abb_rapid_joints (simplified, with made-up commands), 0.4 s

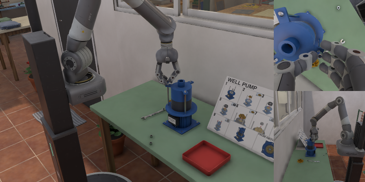R joints 52 19 33 120 -28 52 -166, 470 -174 273, 0 0 -100, -79 61 0, 8, tips 0 -16 176, 30 11 177, 0 16 179, -30 11 177. Torso joints 839. Camera -330 -1245 891, 44 78 -45, 85 -53 -8
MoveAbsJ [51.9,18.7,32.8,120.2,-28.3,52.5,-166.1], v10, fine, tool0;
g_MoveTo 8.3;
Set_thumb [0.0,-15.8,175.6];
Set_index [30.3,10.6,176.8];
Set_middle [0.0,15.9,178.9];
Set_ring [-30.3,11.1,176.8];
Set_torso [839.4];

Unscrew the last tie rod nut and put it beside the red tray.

MoveAbsJ [54.6,15.8,30.6,119.8,-25.8,55.1,-163.1], v100, fine, tool0;
g_MoveTo 0.0;
Set_thumb [0.0,-9.7,173.3];
Set_index [30.3,11.0,176.9];
Set_middle [0.0,7.7,176.1];
Set_ring [-30.3,11.7,176.9];
